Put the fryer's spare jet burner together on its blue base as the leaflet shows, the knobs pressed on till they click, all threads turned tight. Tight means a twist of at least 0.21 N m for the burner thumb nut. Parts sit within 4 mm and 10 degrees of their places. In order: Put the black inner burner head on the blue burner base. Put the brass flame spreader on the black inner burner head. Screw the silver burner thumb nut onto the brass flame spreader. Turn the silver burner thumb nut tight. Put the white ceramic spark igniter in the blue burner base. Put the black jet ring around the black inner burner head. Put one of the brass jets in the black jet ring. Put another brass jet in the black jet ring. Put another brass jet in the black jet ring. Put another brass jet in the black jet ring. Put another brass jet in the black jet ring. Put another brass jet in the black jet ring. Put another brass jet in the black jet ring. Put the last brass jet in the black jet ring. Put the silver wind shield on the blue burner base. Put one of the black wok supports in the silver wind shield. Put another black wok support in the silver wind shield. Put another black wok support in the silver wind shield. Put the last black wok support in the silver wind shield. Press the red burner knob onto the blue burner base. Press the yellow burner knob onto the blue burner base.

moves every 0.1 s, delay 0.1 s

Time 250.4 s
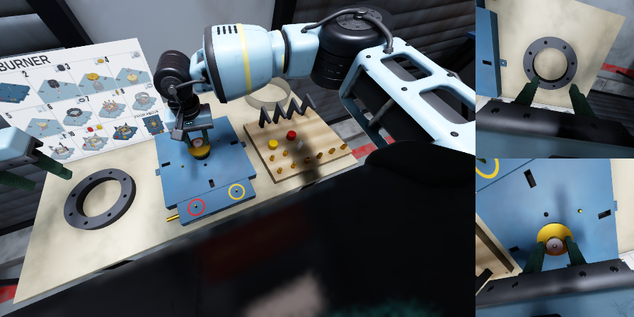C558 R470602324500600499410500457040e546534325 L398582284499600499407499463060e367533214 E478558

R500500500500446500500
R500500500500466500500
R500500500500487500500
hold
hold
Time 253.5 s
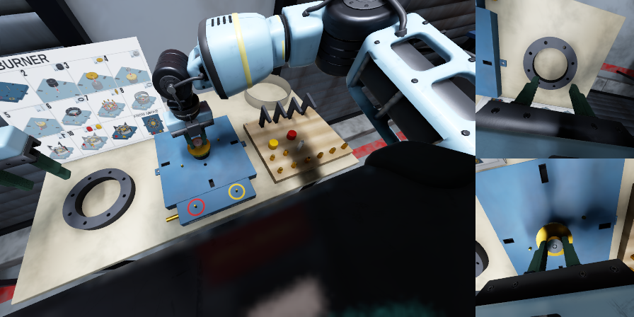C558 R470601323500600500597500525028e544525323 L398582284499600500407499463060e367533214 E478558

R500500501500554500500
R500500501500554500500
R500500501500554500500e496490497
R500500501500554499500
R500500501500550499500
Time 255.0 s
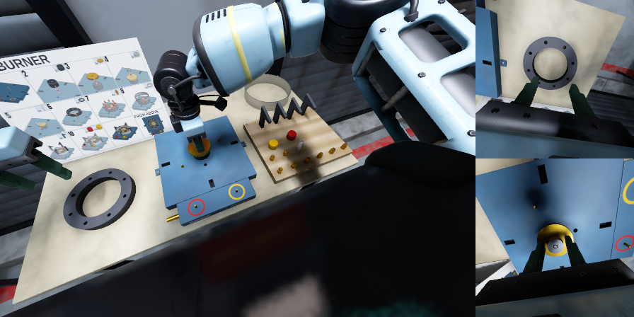C558 R470602324499600500548500412039e543521322 L398582284499600499407499463060e367533214 E478558

R500500500500447500500
R500500500500442500500
R500500500500442500500
R500500500500441500500e500504501
R500500500500441500500
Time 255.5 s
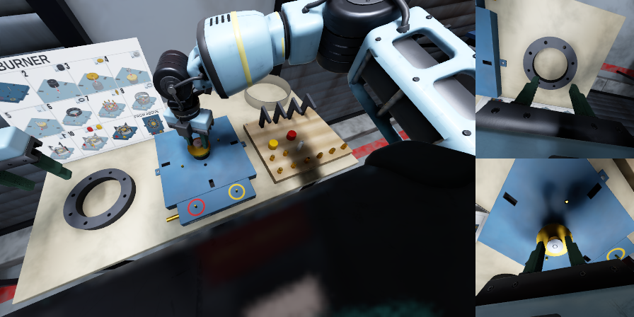C558 R470602324500600499600500497039e544525323 L398582284499600499407499463060e367533214 E478558

R500500500500442500500
R500501500500442500500
R500500500500442500500
R500500500500441500500
R500500500500441501500e502503501
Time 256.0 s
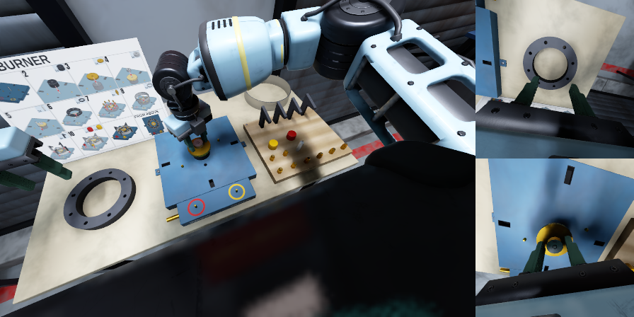C558 R469602324500600500548500587039e545529324 L398582284499600499407499463060e367533214 E478558

R500500500500442501500
R500499500500442500500
R500500500500442500500
R500500500500442500500
R500500500500441500500e499501500
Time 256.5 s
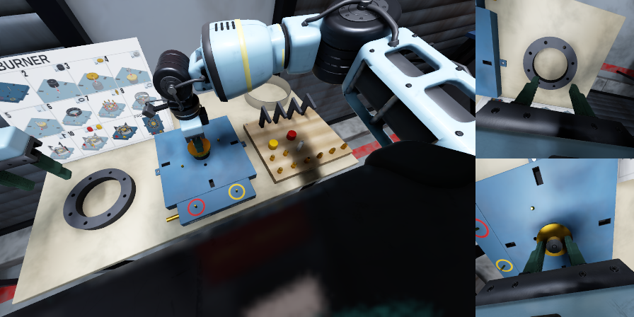C558 R469601324500600500445500584039e546531324 L398582284499600499407499463060e367533214 E478558

R500501500500441500500
R500500500500442500500
R501501500500442500500
R500500500500442500500
R500500500500442500500e499501500
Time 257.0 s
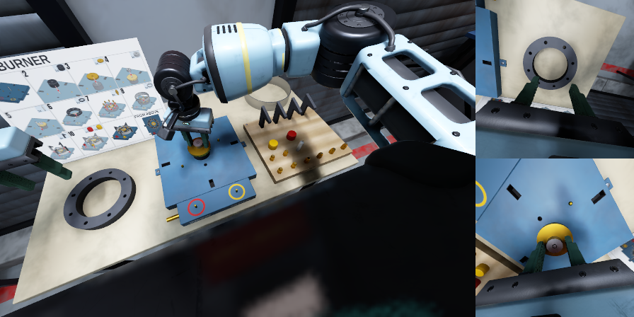C558 R470602324500600500401500490039e546534325 L398582284499600499407499463060e367533214 E478558

R500500500500441500500
R500500500500441500500
R500500500500455500500
R500499501500478500500
R500500500
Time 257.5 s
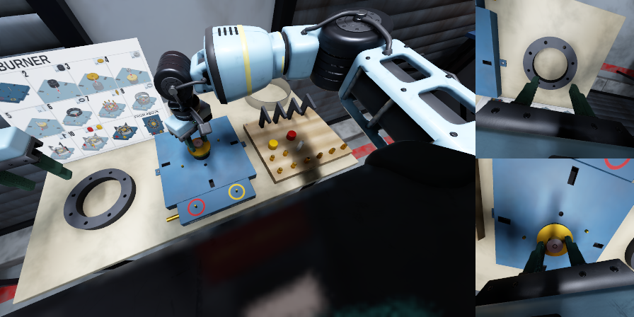C558 R469602324499600500441499419039e546535325 L398582284499600499407499463060e367533214 E478558

hold
hold
R500500500500500500460
hold
hold
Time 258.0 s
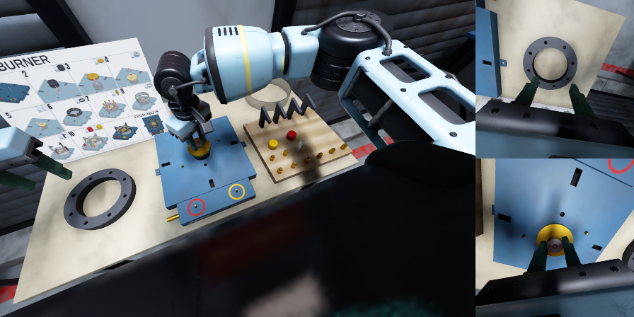C558 R470602324500600500443499418027e546535325 L398582284499600499407499463060e367533215 E478558

hold
R500500501500512500500
R500500501500534500500
R500500501500549500500e498494499
R500500501500553500500
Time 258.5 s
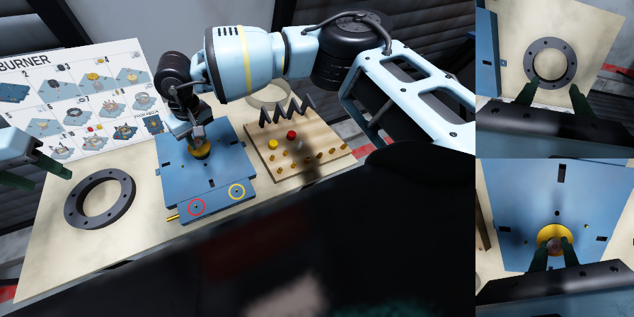C558 R469602324500600500414499449027e546534325 L398583285499600499407499463060e367533215 E478558

R500500501500554500500
R500500501500554500500
R500500501500554500500
R500500501500554500500
R500500501500554500500e497493499
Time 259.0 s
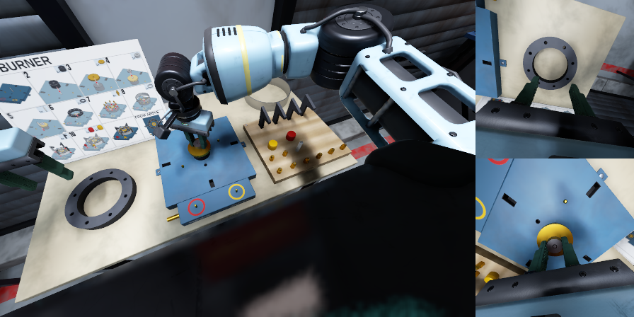C558 R469603324500600500411500546027e546534325 L398583285499600499407499463060e367534215 E478558

R500500501500554500500
R500500501500554500500
R500500501500554500500
R499500501500554500500
R499500501500554500500
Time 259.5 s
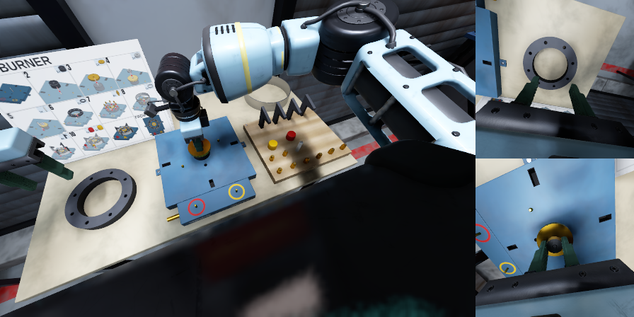C558 R469603324500600500491500600027e546531325 L398583285499600499407499463060e367534215 E478558

R499500501500554500500e497494499
R500500501500554500500
R500500501500554500500
R500500501500554500500
R499500501500554500500e497492498
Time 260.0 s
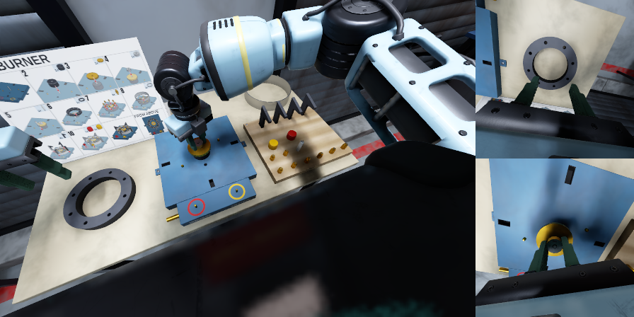C558 R470602323500600500579500561027e545528324 L398582284499600499407499463060e367533214 E478558

R499500501500554500500
R499500501500554500500
R500500501500554500500
R500500501500553500500
R500500501500554500500
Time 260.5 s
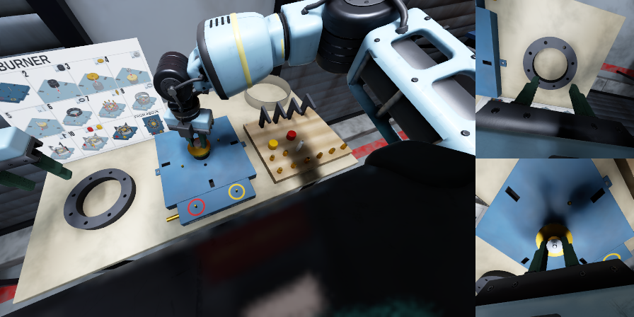C558 R470602324500600500594500466027e544525323 L398582284499600499407499463060e367533215 E478558

R500500501500554500500e497490497
R500500501500554500500
R500500501500542500500
R500500501500520500500
R500500501500505500500
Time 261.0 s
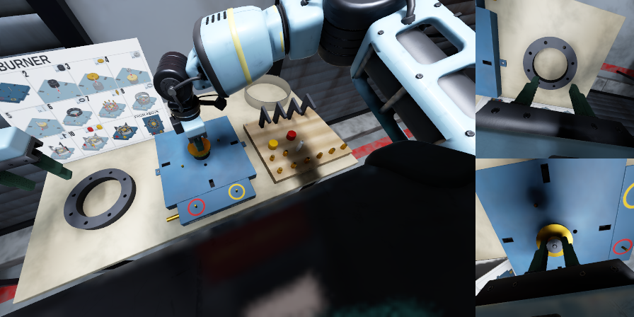C558 R470602324500600500543500410027e543521322 L398582284499600499407499463060e367533215 E478558

hold
hold
R500500501500500500513
hold
R500500500
hold
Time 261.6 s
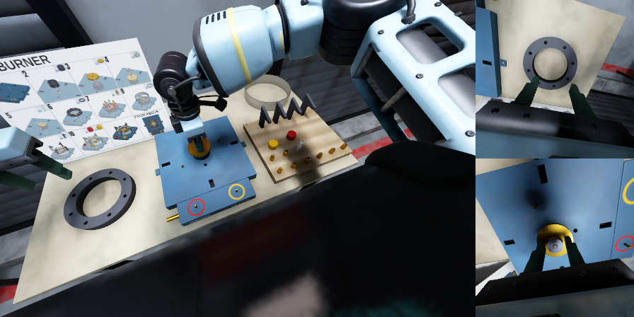C558 R470602324500600500542500409040e543521322 L398582284499600499407499463060e367533214 E478558

R500500499500487500500
R500500500500463500500
R500500500500447500500
R500500500500442500500
R500500500500442500500
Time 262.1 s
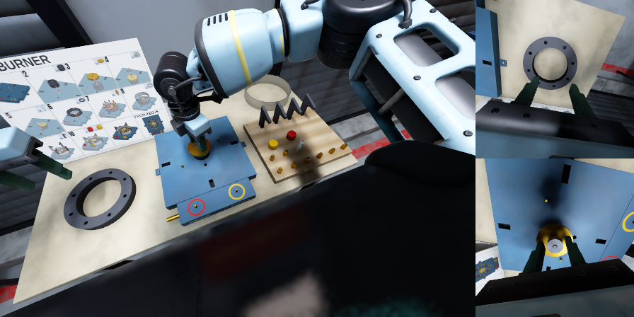C558 R469602324500600500584500446040e544524323 L398582284499600499407499463060e367533214 E478558

R500500500500442500500e500504501
R500500500500442500500
R500500500500441500500
R500501500500441500500
R500500500500442500500
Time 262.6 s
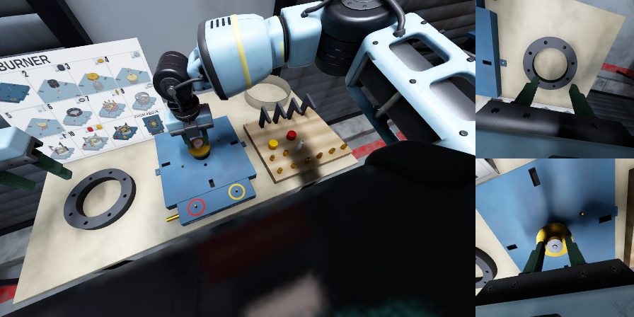C558 R470602324500600500587500550040e545528324 L398582284499600499407499463060e367533215 E478558

R500500500500442500500
R500500500500442500500e502504501
R500500500499441500500
R500499500500441500500
R500500501500442500500e500501500
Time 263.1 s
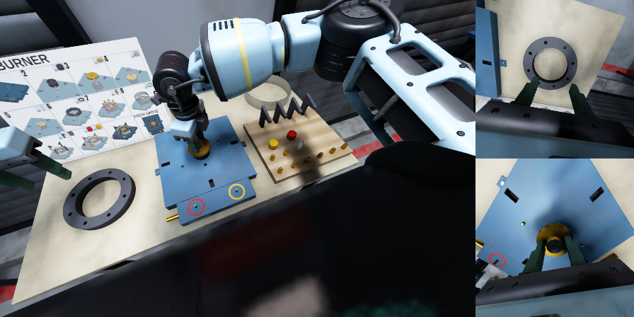C558 R470601323500600500495500600040e546530324 L398582284499600499407499463060e367533214 E478558

R500501500500442500500
R500500500499442500500
R500501500499442500500
R500500500500442500500
R500500500500441500500e500500500
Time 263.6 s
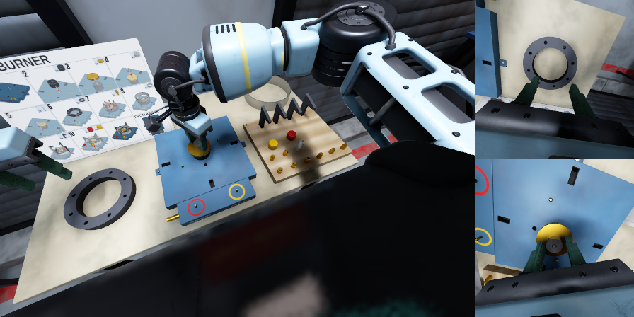C558 R470602324500600499415500552040e546533325 L398582284499600499407499463060e367533214 E478558

R500500500500441500500
R500500500500442500500
R500500500500442500500
R500500500500442500500
R500500500500454500500
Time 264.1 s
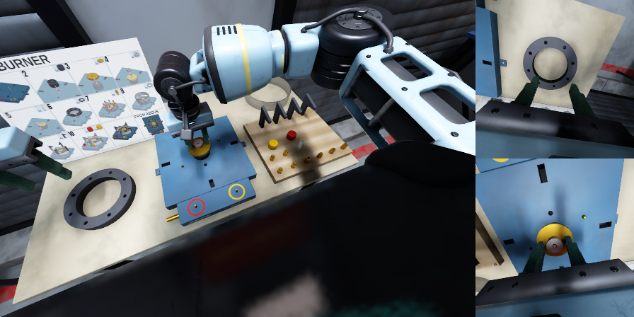C558 R470602324500600500414500448040e546534325 L398582284499600499407499463060e367533214 E478558

R500500500500477500500
R500500500
hold
hold
R500500500500501500460
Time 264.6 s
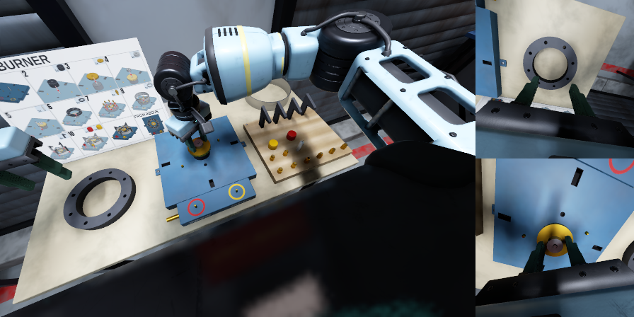C558 R470602324500600500443500418040e546535325 L398582284499600499407499463060e367533214 E478558

hold
R500500500500500500500
hold
R500500501500512500500
R500500501500533500500e498494499
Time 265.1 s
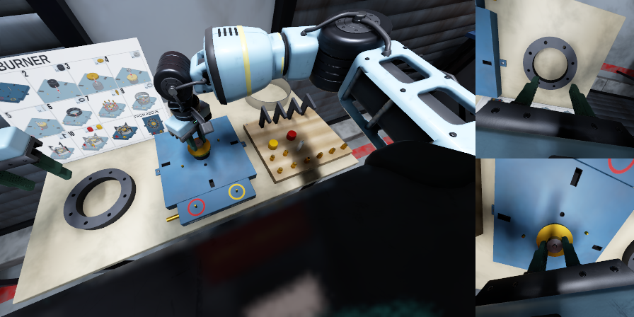C558 R470602324500600500437500422028e546535325 L398582284499600499407499463060e367533215 E478558

R500500501500548500500
R500500500500553500500
R500500500500554500500
R500500500500555500500
R500500500500554500500
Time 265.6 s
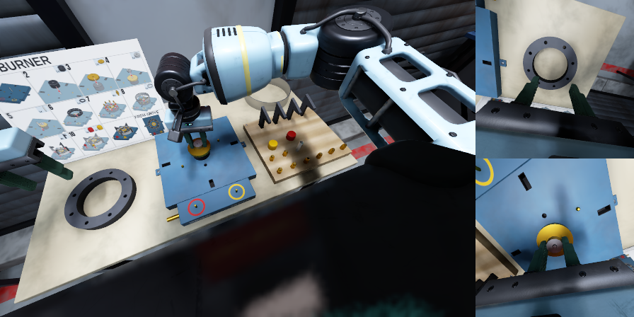C558 R469603324500600500400500507028e546534325 L398583285499600499407499463060e367534215 E478558

R500500500500554500500e500496500
R500500500500554500500
R500500500500554500500
R499500500500554500500e499495499
R499500500500554500500
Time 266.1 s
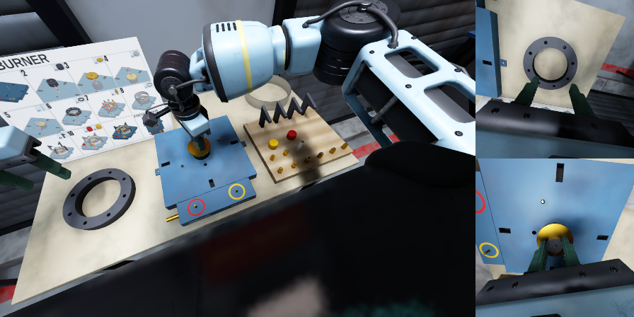C558 R470602323500600500453500588028e546531324 L398582284499600499407499463060e367533214 E478558

R499500501500554500500
R499500501500554500500
R499500501500554500500e499495499
R499500501500554500500
R499500501500554500500
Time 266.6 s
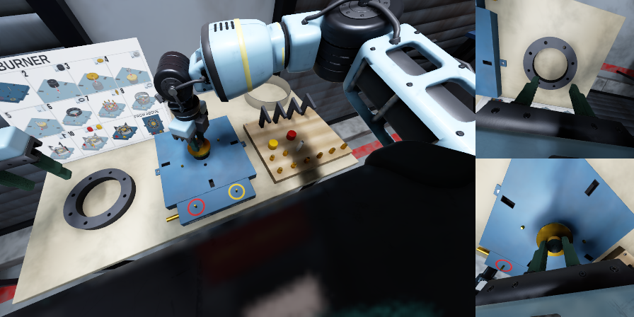C558 R470602324500600500549500587028e545529324 L398582284499600499407499463060e367533215 E478558

R499500501500554500500e497492498
R499500501500554500500
R499500501500554500500
R499500501500554500500
R500500501500554500500
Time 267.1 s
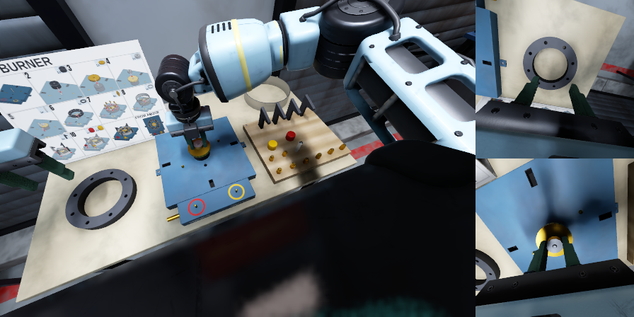C558 R469603324500600500600500505028e544528324 L398584285499600499407499463060e367534215 E478558

R500500501500554500500
R500500501500554500500e496491498
R500500501500554500500
R500500501500554500500
R500500501500542500500
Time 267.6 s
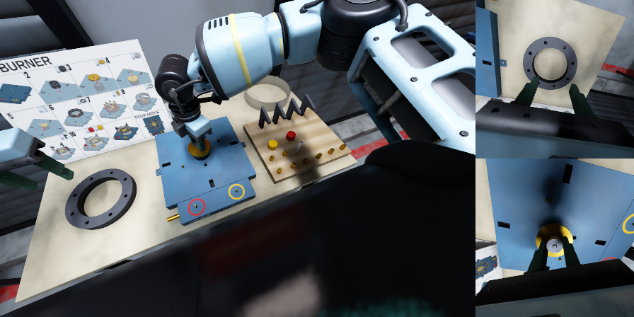C558 R469603324500600500558500418028e544524323 L398583285499600499407499463060e367534215 E478558

R500500501500520500500
R500500501500505500500
hold
hold
R500500501500500500512
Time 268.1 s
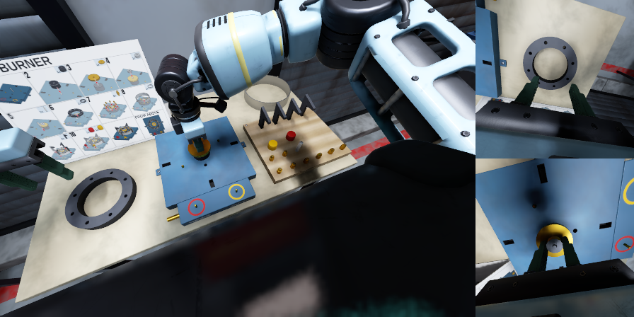C558 R469603324500600500542500409028e543523323 L398583285499600499407499463060e367534215 E478558

hold
R500500500
hold
R500500499500487500500
R500500500500464500500
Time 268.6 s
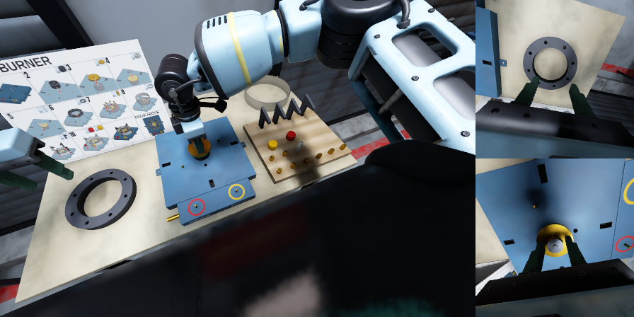C558 R469603324500600500549500413040e543523323 L398583285499600499407499463060e367534215 E478558

R500500500500447500500
R500500500500442500500
R500500500500442500500
R500500500500442500500e500504501
R500500500500441500500
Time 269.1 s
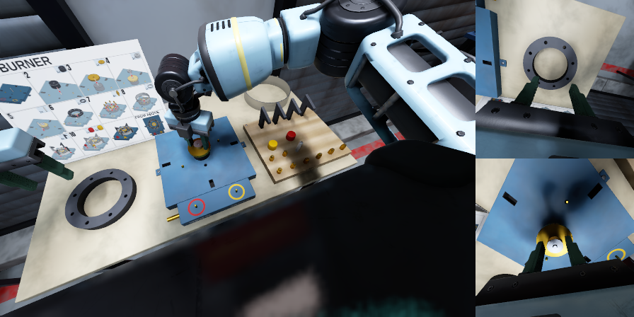C558 R469603324500600499600500497040e544527323 L398583285499600499407499463060e367534215 E478558

R500500500500441500500
R500500500500442500500
R500500500500442500500
R500500501500441500500e502504501
R500501500500441500500
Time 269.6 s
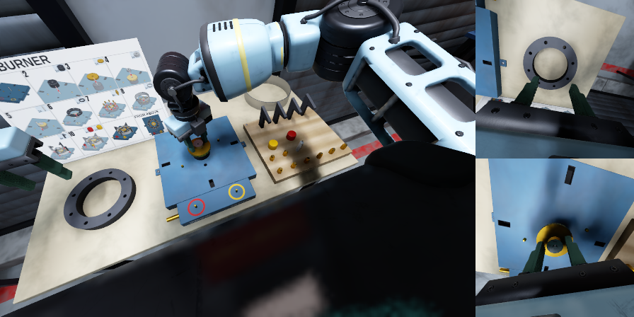C558 R469602324500600500548500588040e545529324 L398582284499600499407499463060e367533214 E478558

R500500500500442500500
R500499500500442500500e500501500
R500500500500442500500
R500500500500441500500
R500501500499441500500
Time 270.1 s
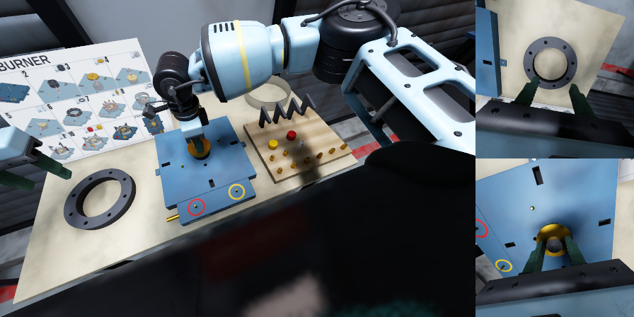C558 R470602324500600500444500583040e546532324 L398582284499600499407499463060e367533215 E478558

R500500500499442500500
R500500500500442500500e500501500
R500500500500442500500
R500500500500441500500
R500501500500441500500
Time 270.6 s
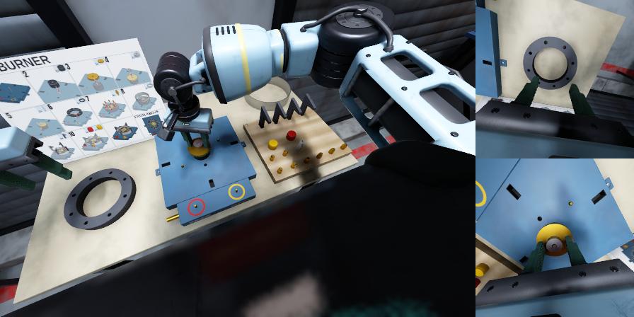C558 R469602324500600500401500489040e546534325 L398583284499600499407499463060e367533215 E478558

R500500500500442500500
R500500500500442500500e499500500
R500500500500454500500
R500500500500478500500
hold
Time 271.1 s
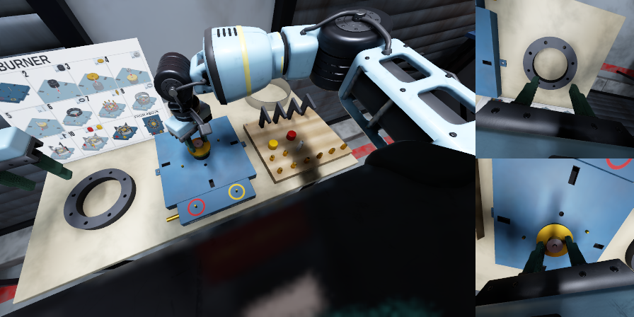C558 R469602324500600500442500418040e546535325 L398582284499600499407499463060e367533215 E478558

hold
R500500500500500500460
hold
hold
hold
R500500501500504500500
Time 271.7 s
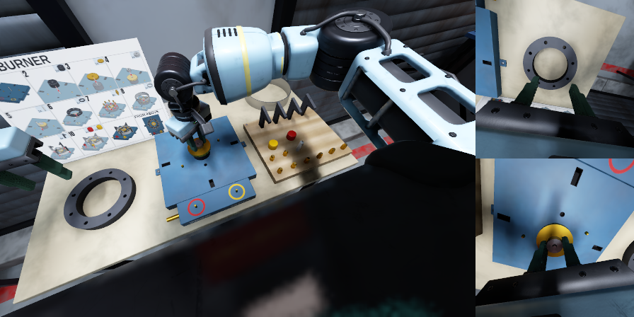C558 R469602324500600500443500418029e546535325 L398582284499600499407499463060e367533215 E478558

R500500501500522500500
R500500500500541500500
R500500500500550500500
R500500500500551500500
R500500500500552500500e498494499
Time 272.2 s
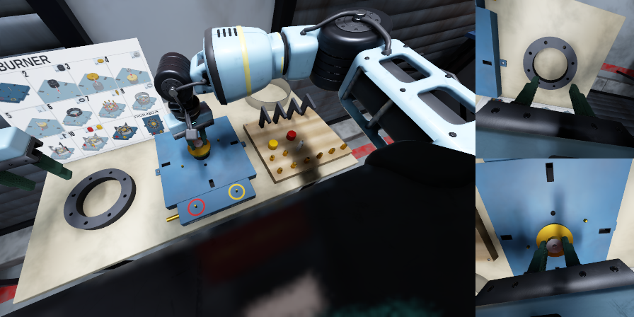C558 R469602324500600500406500465028e546535325 L398582284499600499407499463060e367533214 E478558

R500500500500552500500
R500500500500552500500
R500500500500552500500
R500500500500552500500
R499500500500552500500
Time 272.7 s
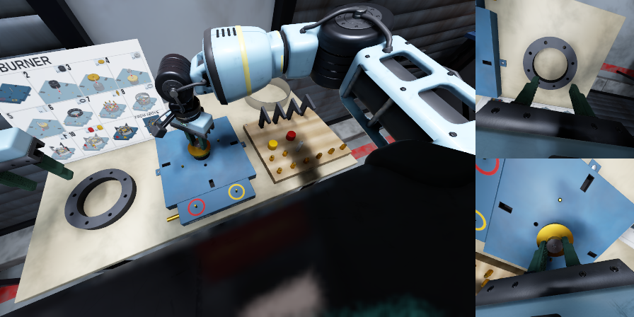C558 R470603324500600500418500557028e546533325 L398583285499600499407499463060e367534215 E478558

R499500500500552500500e497493499
R499500500500552500500
R499500500500552500500
R499500501500552500500
R499500501500552500500
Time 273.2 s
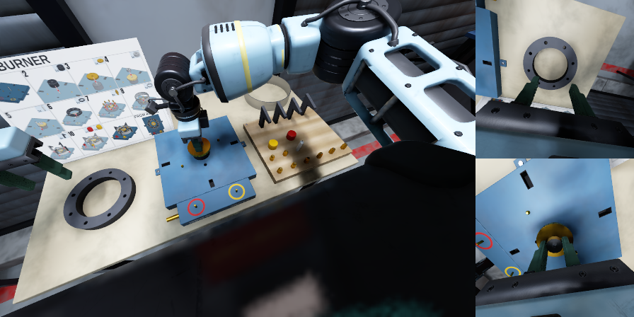C558 R470602324500600500501500600028e545530324 L398582284499600499407499463060e367533215 E478558

R499500501500552500500
R499500501500552500500
R499500501500550500500e499494499
R499500501500539500500
R499500501500527500500
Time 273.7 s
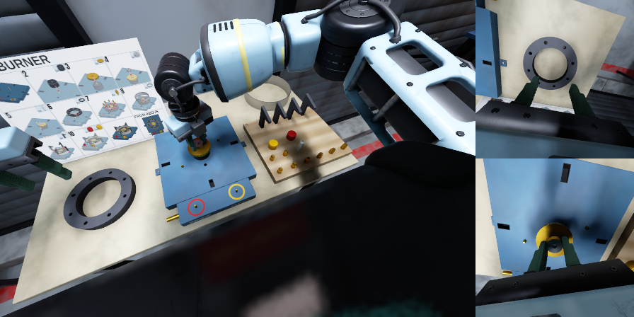C558 R470602323500600500581500558028e545527324 L398582284499600499407499463060e367533214 E478558

R499500501500519500500
R499500501500515500500
R499500501500513500500
R499499501500510500500
R499499501500508500500
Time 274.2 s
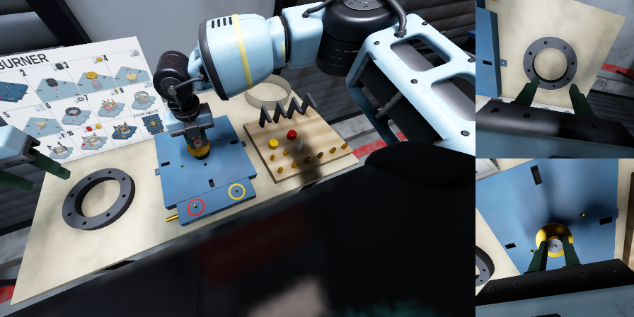C558 R470601323500600500595500532028e545527323 L398581284499600499407499463060e367533214 E478558

R499499501500507500500
R499499501500507500500
R500499501500507500500
R500499501500506500500
R500499500501504500500
